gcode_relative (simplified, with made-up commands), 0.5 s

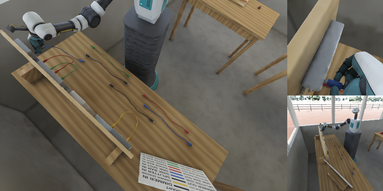R 636 -455 254, 43 21 -88, -27 -90 -34, 2, tips 17 34 106, 18 57 108, 7 45 62, -10 43 56, -22 42 51. Base. Camera 892 315 1009, -39 -8 -92, -44 89 11

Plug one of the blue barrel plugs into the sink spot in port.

G91 G1 X1.9 Y-0.4 Z-0.6 A0.0 B0.0 C0.0 S0.4
M100 (thumb) 0.8 4.9 -2.4
M100 (index) 1.1 -4.2 -2.9
